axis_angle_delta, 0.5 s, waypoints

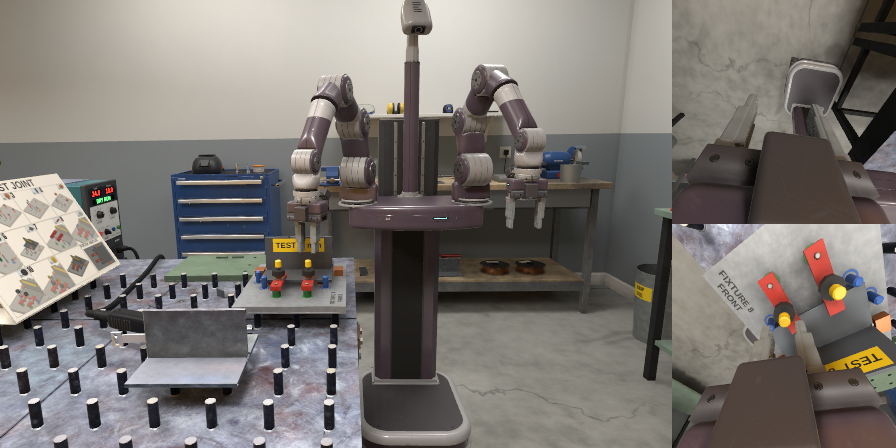R 407 -326 187, 0 0 -100, -33 -94 0, 30. L 329 262 231, -1 0 -100, -3 -100 0, 65. Base. Camera 1570 -211 481, -98 -3 -19, -3 100 -2

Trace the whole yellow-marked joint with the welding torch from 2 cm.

right position: 0.3 6.1 2.5; rotation: 0.37 -0.32 0.87 25.5; gripper: 4.9
left position: 0.0 0.0 0.0
base: 0.0 0.0 0.0
